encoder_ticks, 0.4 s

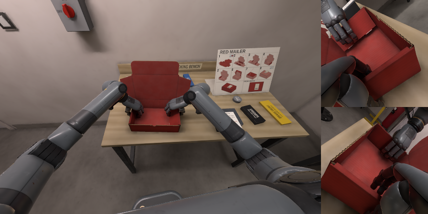R joints 15 35 -19 106 61 -76 -46, 537 -172 40, 10 -4 -99, 26 96 -1, 44, tips 17 18 123, 26 79 124, 6 79 125, -15 75 121. L joints 44 28 -42 78 74 -78 -59, 583 67 22, 3 13 -99, 14 98 14, 28, tips 16 -24 123, 26 -70 124, 6 -69 124, -15 -69 120. Torso joints 669. Base. Head -10 50. Camera 123 -13 620, 64 -11 -76, -17 -98 0
2220,2444,1833,3256,2742,1186,1520,44,17,18,123,26,79,124,6,79,125,-15,75,121,2552,2363,1567,2933,2886,1158,1380,28,16,-24,123,26,-70,124,6,-69,124,-15,-69,120,669,0,0,2048,1934,2616

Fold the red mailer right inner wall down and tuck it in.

2239,2445,1829,3217,2769,1163,1507,33,17,25,123,26,73,124,6,74,125,-15,72,121,2550,2357,1558,2920,2878,1166,1376,36,16,-24,123,27,-85,127,6,-70,124,-15,-69,120,668,0,0,2048,1935,2616
